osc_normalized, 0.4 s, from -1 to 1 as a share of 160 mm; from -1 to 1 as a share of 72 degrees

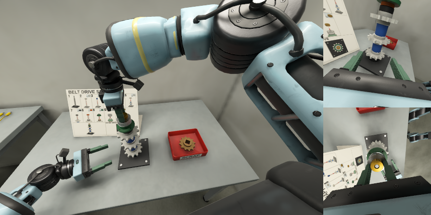R 525 34 1040, 1 0 -100, -100 7 -1, 35. L 497 146 844, 23 -96 -17, -97 -24 0, 80. Base. Head -17 40. Camera 189 -25 1334, 73 -23 -64, -29 -96 0

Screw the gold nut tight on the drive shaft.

[-0.007, -0.009, 0.181, -0.002, -0.001, 0.006, -0.70, 0.000, 0.000, 0.000, 0.000, 0.000, 0.000, -0.45, 0.000, 0.000, 0.000, 0.000, 0.000]
